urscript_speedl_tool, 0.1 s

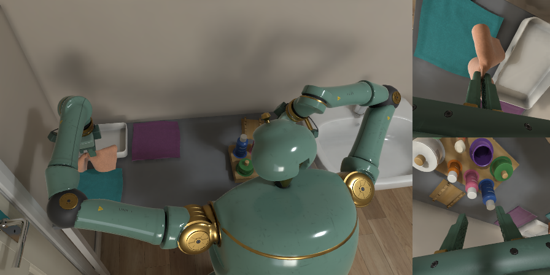R 266 775 655, -34 91 23, -56 0 -83, 48. L -335 859 593, 0 100 0, -31 0 95, 4. Base. Camera 996, 5 79 62, 100 -6 0

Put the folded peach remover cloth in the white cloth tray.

speedl(in_tool([0.000, 0.000, 0.000, 0.00, 0.00, 0.00]), a=5) # right
rq_move(143) # right
speedl(in_tool([0.040, 0.060, 0.013, 0.03, 0.03, 0.45]), a=5) # left
rq_move(248) # left
set_base([0.000, 0.000, 0.00])
